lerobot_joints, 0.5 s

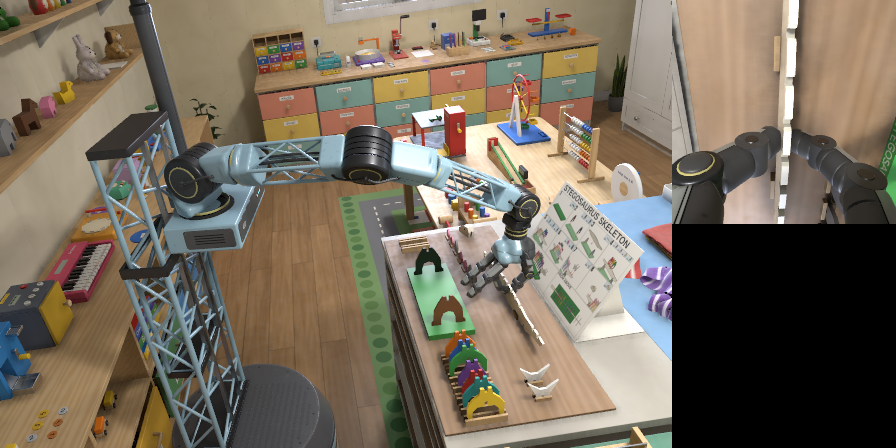R joints 19 79 41 58 -48 62 -168, 906 -19 61, -7 -1 -100, -99 -15 7, 1, tips 0 -13 176, 30 123 158, 0 11 178, -30 124 158. Torso joints 619. Camera 612 -1371 1071, -12 87 -48, 99 7 -12
{"j1.pos": 19.2, "j2.pos": 79.1, "j3.pos": 40.7, "j4.pos": 58.4, "j5.pos": -48.1, "j6.pos": 61.7, "j7.pos": -167.5, "grip.pos": 0, "thumb_x.pos": 0.0, "thumb_y.pos": -12.9, "thumb_z.pos": 175.8, "index_x.pos": 30.3, "index_y.pos": 123.4, "index_z.pos": 158.0, "middle_x.pos": 0.0, "middle_y.pos": 10.9, "middle_z.pos": 177.8, "ring_x.pos": -30.3, "ring_y.pos": 123.5, "ring_z.pos": 158.1, "t1.pos": 618.9}

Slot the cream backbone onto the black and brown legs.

{"j1.pos": 20.7, "j2.pos": 74.9, "j3.pos": 42.7, "j4.pos": 61.7, "j5.pos": -48.0, "j6.pos": 63.9, "j7.pos": -165.5, "grip.pos": 0, "thumb_x.pos": 0.0, "thumb_y.pos": 15.7, "thumb_z.pos": 159.0, "index_x.pos": 30.3, "index_y.pos": 108.0, "index_z.pos": 169.5, "middle_x.pos": 0.0, "middle_y.pos": -31.4, "middle_z.pos": 149.3, "ring_x.pos": -30.3, "ring_y.pos": 107.9, "ring_z.pos": 169.7, "t1.pos": 619.1}
